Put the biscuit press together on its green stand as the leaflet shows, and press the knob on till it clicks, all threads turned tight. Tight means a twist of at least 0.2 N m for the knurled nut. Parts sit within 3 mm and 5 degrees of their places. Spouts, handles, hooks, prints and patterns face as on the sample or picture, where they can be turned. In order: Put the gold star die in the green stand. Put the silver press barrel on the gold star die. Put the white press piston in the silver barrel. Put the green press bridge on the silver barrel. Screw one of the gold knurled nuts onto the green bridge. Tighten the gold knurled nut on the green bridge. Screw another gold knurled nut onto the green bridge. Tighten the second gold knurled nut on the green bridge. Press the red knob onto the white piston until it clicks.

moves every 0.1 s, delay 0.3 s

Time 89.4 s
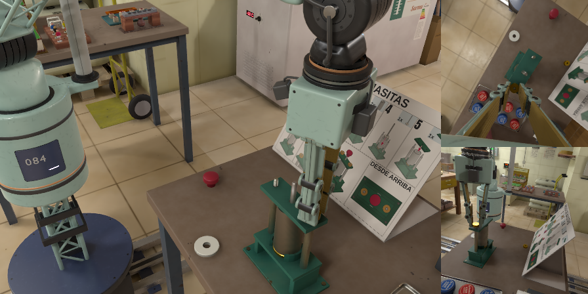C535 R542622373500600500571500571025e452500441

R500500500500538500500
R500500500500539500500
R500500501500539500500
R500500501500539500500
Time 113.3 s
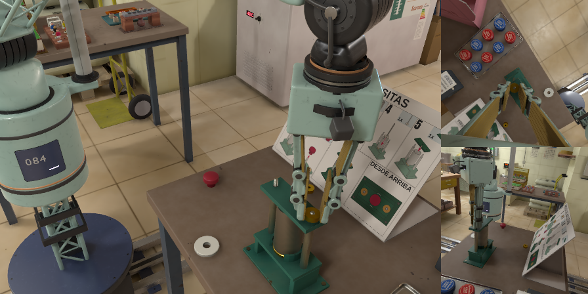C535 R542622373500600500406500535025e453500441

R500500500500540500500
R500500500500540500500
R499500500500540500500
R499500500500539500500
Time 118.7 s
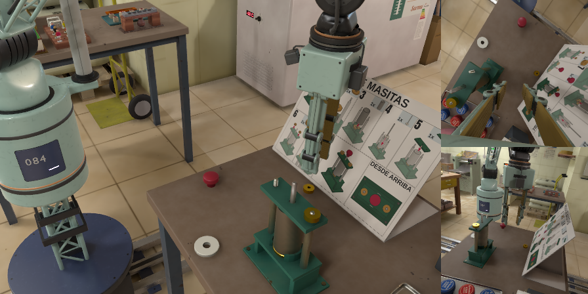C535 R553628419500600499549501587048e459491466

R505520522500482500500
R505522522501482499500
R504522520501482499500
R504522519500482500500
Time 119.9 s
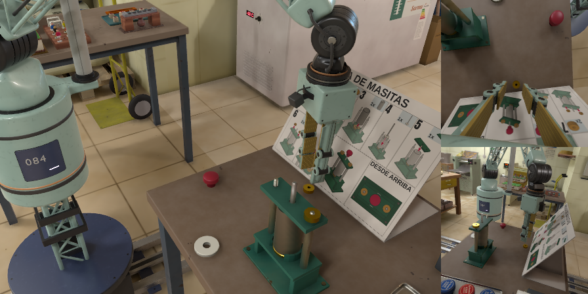C535 R559658444500600500468500595048e472501475

hold
hold
hold
R500505500
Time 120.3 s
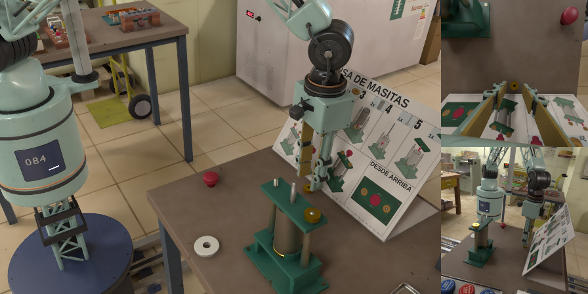C535 R559663445500600500462500592048e474503475

R500510500
R500512500
R499510500
R499508500
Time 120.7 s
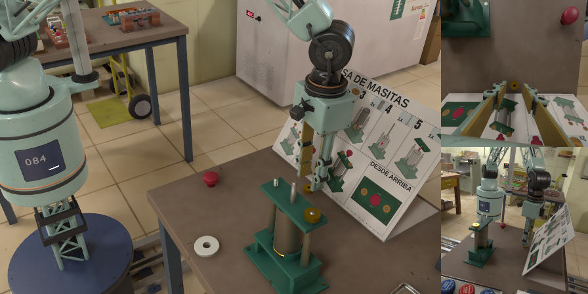C535 R559665445500600500462499592048e474504475

R500506500499500499472
R500504500
R500502500500500500500
hold
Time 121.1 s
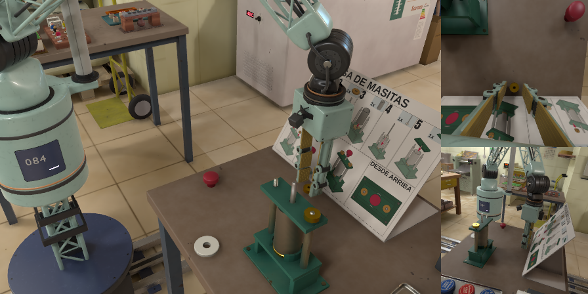C535 R559669445500600500462500592048e476506474

hold
hold
hold
hold
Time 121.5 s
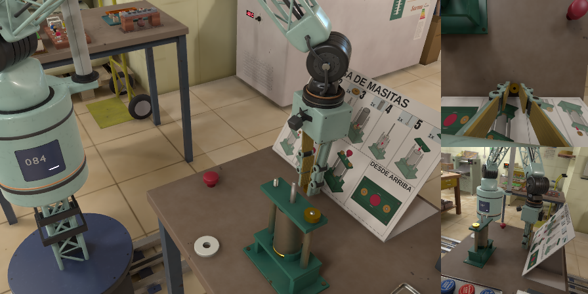C535 R559670445500600500462500592027e476507474

R500491500500498500500
R499481499500496500500
R497468496500491500500
R495462491500486500500
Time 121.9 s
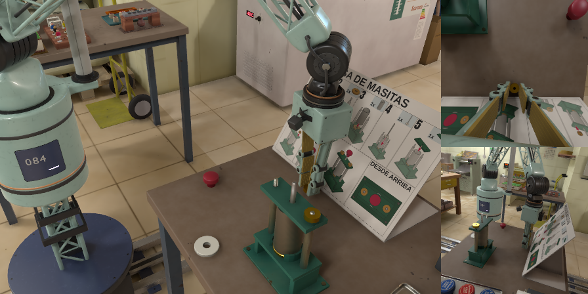C535 R559669445500600500462500592027e475506474

R490456484500484501500
R486457478500483501500
R483460474501482501500
R482462470501482501500
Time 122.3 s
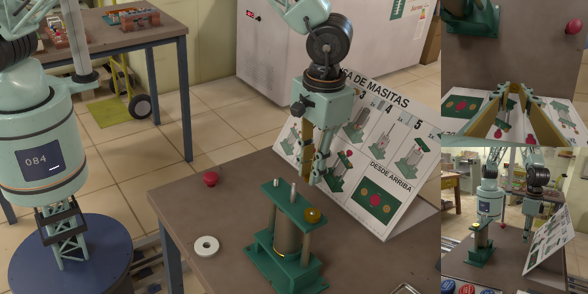C535 R557655442501600499447501585027e467496474

R481465468500482501500
R479467466499482501500
R478469465499483501500
R478470464500483501500
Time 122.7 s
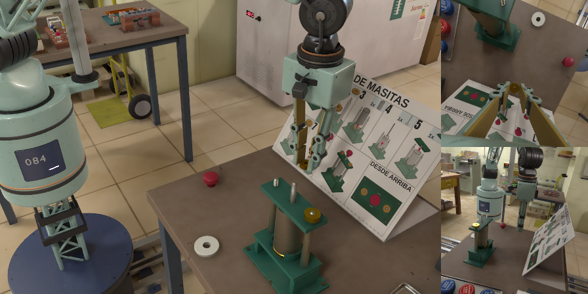C535 R550637430501600501426500567027e457488469

R478471464500482501500
R478473464499482501500
R479478466499484501500
R481483469499486501500
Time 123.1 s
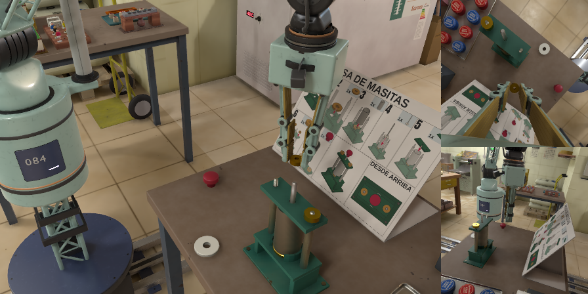C535 R540623414501600501410501544027e447482463

R484491475499489501500
R488500481499492501500
R494506489499496501500
R497507496
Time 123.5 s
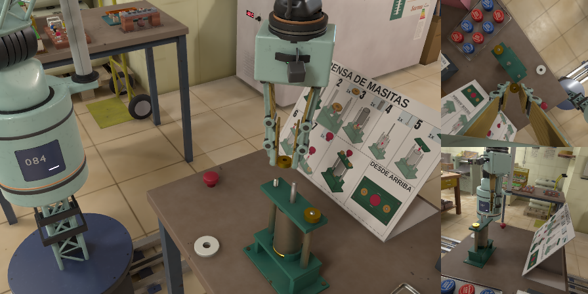C535 R531614400501600501402501522027e441480458

R499504500
hold
hold
R501503500
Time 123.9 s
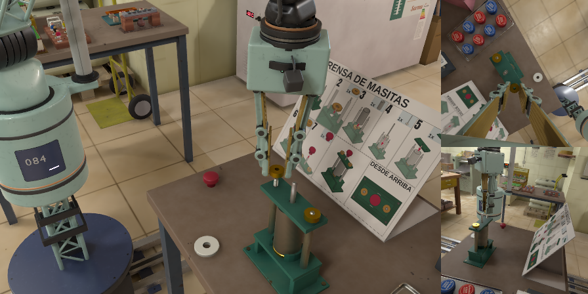C535 R528616396500600500401500517027e441481456

R501506500
R501507500
R500506500
R500506500
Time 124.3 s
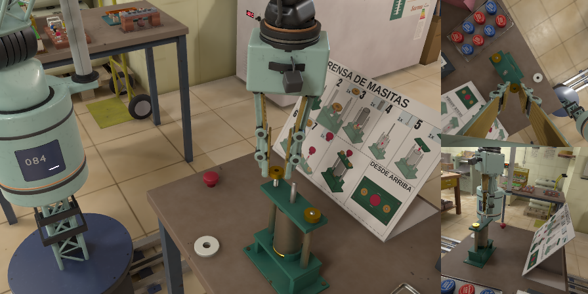C535 R529617396500600500401500517027e441481456

R500507500
R500505500
R500504500
hold
